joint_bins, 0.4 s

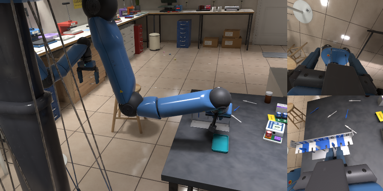R joints 90 7 97 45 -96 -76, 240 -629 65, 71 -6 -70, -9 -100 0, 13. L joints -15 19 95 0 -115 15, 523 96 82, 0 0 -100, 0 -100 0, 94. Torso joints 671. Base. Camera -682 -539 581, 88 22 -42, 23 -97 -4

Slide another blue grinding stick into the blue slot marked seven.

128 128 128 128 128 128 0 128 128 128 128 128 128 255 128 128 128 128
